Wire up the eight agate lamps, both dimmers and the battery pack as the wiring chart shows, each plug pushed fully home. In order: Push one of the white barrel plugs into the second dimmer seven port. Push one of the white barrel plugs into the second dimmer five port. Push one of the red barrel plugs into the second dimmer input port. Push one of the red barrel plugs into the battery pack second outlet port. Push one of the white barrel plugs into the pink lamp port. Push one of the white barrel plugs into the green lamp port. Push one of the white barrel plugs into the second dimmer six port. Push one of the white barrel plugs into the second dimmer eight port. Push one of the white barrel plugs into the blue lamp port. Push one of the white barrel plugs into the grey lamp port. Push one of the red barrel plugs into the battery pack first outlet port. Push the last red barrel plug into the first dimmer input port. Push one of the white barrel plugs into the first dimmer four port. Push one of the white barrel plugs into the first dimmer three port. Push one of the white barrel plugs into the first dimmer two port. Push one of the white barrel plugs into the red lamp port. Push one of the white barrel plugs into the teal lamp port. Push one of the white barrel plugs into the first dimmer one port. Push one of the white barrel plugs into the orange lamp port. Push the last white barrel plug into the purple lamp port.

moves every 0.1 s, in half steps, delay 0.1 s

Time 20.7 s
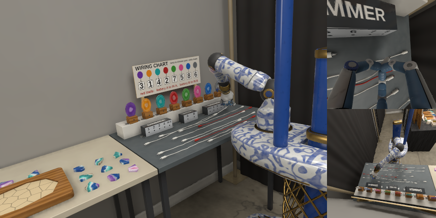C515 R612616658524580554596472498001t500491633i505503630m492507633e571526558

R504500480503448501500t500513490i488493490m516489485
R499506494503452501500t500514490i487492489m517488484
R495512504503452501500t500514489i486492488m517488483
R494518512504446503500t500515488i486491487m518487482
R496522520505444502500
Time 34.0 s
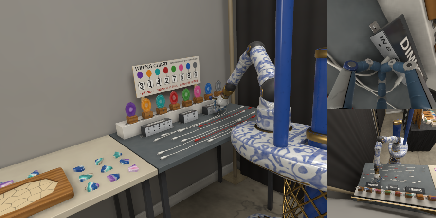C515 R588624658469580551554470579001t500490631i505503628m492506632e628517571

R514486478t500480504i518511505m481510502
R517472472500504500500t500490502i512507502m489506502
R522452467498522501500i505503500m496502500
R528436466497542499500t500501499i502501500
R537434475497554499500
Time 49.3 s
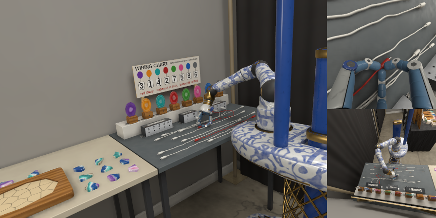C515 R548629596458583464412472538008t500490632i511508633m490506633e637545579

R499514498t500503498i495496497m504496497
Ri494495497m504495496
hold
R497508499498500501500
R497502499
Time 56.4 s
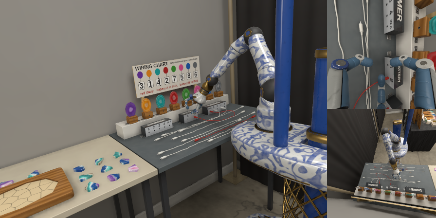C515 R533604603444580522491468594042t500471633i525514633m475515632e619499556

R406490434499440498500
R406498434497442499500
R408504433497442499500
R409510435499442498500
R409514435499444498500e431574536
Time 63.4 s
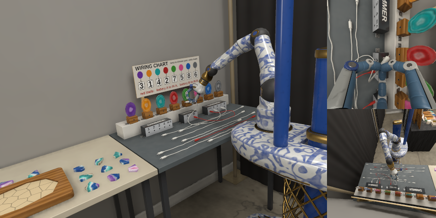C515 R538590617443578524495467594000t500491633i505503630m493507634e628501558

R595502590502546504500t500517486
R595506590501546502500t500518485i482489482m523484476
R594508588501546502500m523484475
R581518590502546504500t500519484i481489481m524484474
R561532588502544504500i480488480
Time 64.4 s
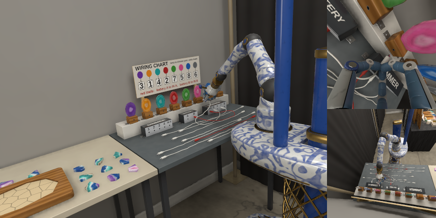C515 R569602659466576556556469577000t500492633i505503630m493507634e621507564

R494508505
Rt500517486i483490484m521485478
R500500500t500515488i486491487m519486481
hold
hold
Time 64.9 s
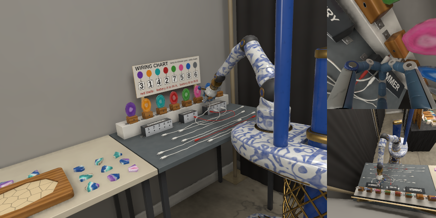C515 R568604660467575557558468575000t500491633i505503630m493507634e617509565

hold
R496498506
R494496512
R492496515
R492498515
R491500513
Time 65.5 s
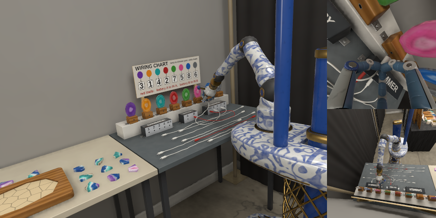C515 R567603662467575557558468575000t500491633i505503630m493507634e617510566

R490500511
R492498511
R492498511i485491486m520486480
R490500511t500517486i483490483m522485477
R489500514t500519484i481489481m524484474
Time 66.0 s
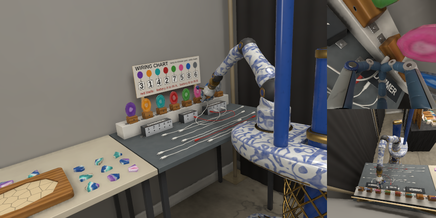C515 R566603665467576557558469576000t500491633i505503630m493507634e615512567

R489500514i480488480m525483473
R489500514
hold
hold
R495500504i481489480m524484473
R498500501t500511489i489493488m516489482
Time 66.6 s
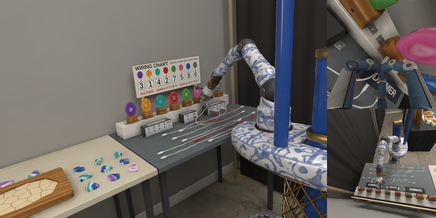C515 R565603666467576556558469576000t500491633i505503630m493507634e614513568

R503498496t500495497i506503498m498499494
R507496488t500482499i519510502m484507498
R516484474t500479502i520512504m481509500
R524468462500494500500t500485502
R528462444499480498500t500495500i506504501m493503501
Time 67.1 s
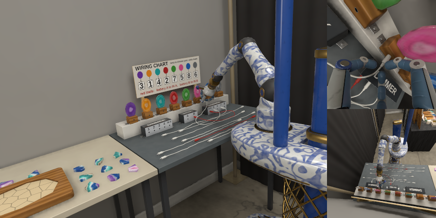C515 R566602663467575557558468575028t500476632i519510631m481511631e616510566

R523462429498464496500i502501500m498501500
R485476418498452496500e593494482
R442496412498444496500e566512499
R416510414498442496500e537522511
R407514414498444496500e516526519
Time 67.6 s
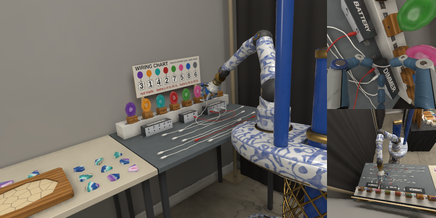C515 R565596644453577544530467589042t500471632i525514633m475515632e634504560

R405514413498446496500
R404514411498446496500
R402516412498444496500
R405516413496446497500
R405516415496446497500
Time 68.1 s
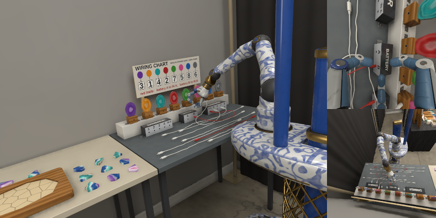C515 R540600620442579517482467593042t500471632i525514633m475515632e632511566

R405514415498446496500
R404514416498446496500
R404516416498446496500
R405524419498448496500e419558526
R412530427500450496500e415564521
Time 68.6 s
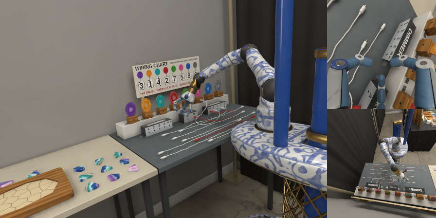C515 R514604597444582487439470574042t500471632i525514633m475515632e617521573

R433536453500462496500
R455538475499476498500
R476530492500488500500
R488518499
hold
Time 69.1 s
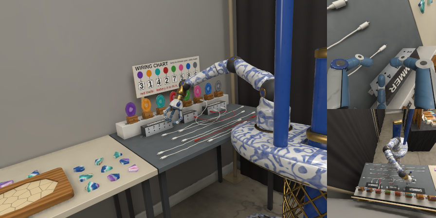C515 R499613586453583471419472552042t500471632i525514633m475515632e601535577

R501500502500500500500
hold
hold
R495506494t500504500i498499500m502499500
R489516486t500509500i493496500m507496500
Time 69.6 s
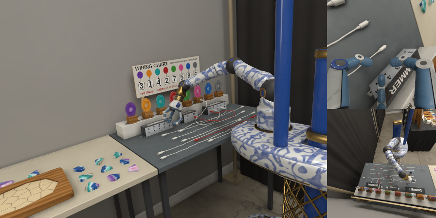C515 R498614586453583471419472552042t500471632i525514633m475515632e600536577

R481524478500502500500t500512500i490494500m510494500
R477528476t500503500i496498500m505497500
R476532474500502500500t500502498i494497496m506497497
R479534475t500498500i498499500m501499500
R485532483501502502500t500502501i497498501m503498501
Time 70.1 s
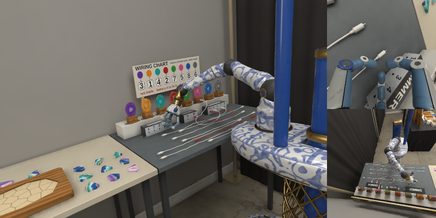C515 R493620580452583471420472553023t500480632i517510632m483510632e595538576

R490528489t500503501
R494526492t500504498i495497497m505497497
R495524494t500511493i486492489m514492489
R496518497t500501500i498499499m502499499
R498510501t500498503i505503504m496503504
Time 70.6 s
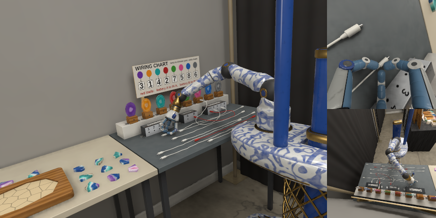C515 R490628577452583472420472553008t500486630i509505629m490506629e592542576

R500504500m494504505
Rm495503504
hold
R500502500t500498501
Rt500503500i498499500m501499500
R500506500t500505500i496498500m504497500
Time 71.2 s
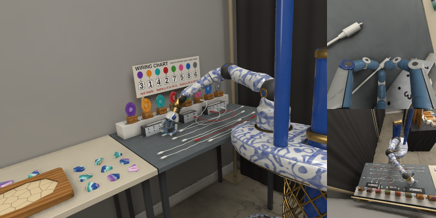C515 R490629577452583472420471553015t500485632i514508633m487508632e592543576

R500512500
R500514500t500504500i496497500m503497500
R500514500t500499500i499500500m503497500
Rt500502498i495497497m504496497
hold
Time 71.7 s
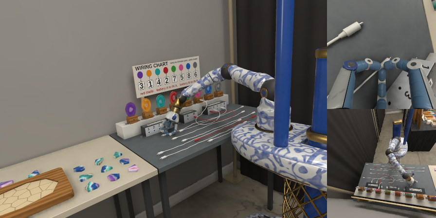C515 R490629577451583472420471553008t500489632i512507633m491507633e592543576

R499514498m503497497
hold
R499506498
R499500498
R500490500i497499500m503496497
R502480499i498499500
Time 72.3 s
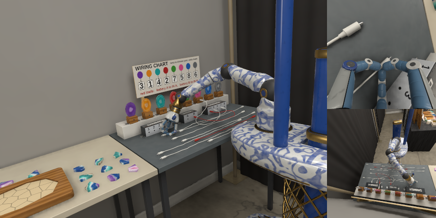C515 R490629577452583472420472553006t500489632i509505631m491506632e592543576

R504470503t500504498m504496497
R506468504i499499500m505495497
R505478502t500505497i498498499m505495496
R503490501t500506497i497498499m506494495
Ri494497496m507495494
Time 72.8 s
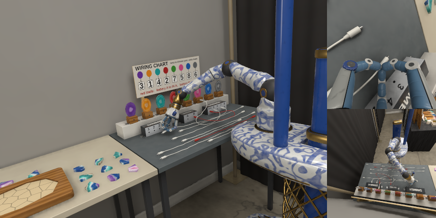C515 R491623578452583472420471553004t500490632i508505631m492506632e594539576

Rt500507496i494496496m508494494
R501498502t500507495i493496495m509493493
R505482506500508500500t500508495m510492492
R512462512500516500500i494496496
R527440523499526503500t500509494i493496495m511492491e543444493
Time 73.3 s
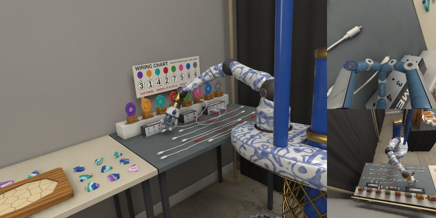C515 R492620579450583474422472556001t500491632i506503630m492506633e594537576

R542428535500536504500t500509494i492495494m512491490e558430487
R559432554501546506500t500510493i491495493m513491489e569418478
R574440566501556506500t500511493e569414469
R583450575501560506500t500511492i490494492m514490487e565418460
R585454579501560506500t500512492m515489487
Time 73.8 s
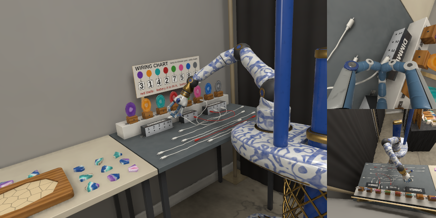C515 R506603592440580496452468582001t500491633i505504630m492507633e609518571

R586462581501560506500t500512491i489493491m516489486
R586466581501560506500t500513490i488493490m516488485
R589472583501560506500i487492489m517488484
R590478585503560505500t500514489i486492488m518487483
R588484586503560505500
